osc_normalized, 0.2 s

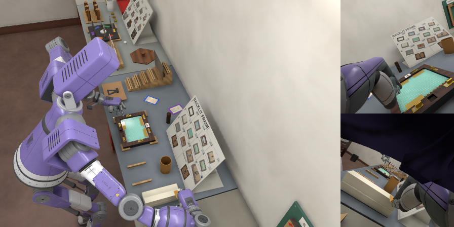R 460 -356 82, 1 53 -85, 1 85 53, 0, tips 15 40 124, 17 51 125, 7 44 71, -10 40 63. L 320 225 86, 38 -27 -88, -89 15 -43, 0, tips 21 -44 80, 18 -48 125, 6 -43 74, -10 -41 66. Base. Camera 146 -972 1388, 25 63 -73, 95 -32 4

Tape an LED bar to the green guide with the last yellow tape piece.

[0.000, 0.023, 0.058, 0.000, 0.000, 0.000, 1.00, 0.000, 0.000, 0.000, 0.000, 0.000, 0.000, 0.000, 0.000, -0.017, 0.000, 0.000, -0.015, 0.000, 0.000, 0.000, 0.000, 0.000, 0.000, 1.00, 0.000, 0.000, 0.000, 0.000, 0.000, 0.000, 0.000, 0.000, 0.000, 0.000, 0.000, 0.000, 0.000, 0.000, 0.000]
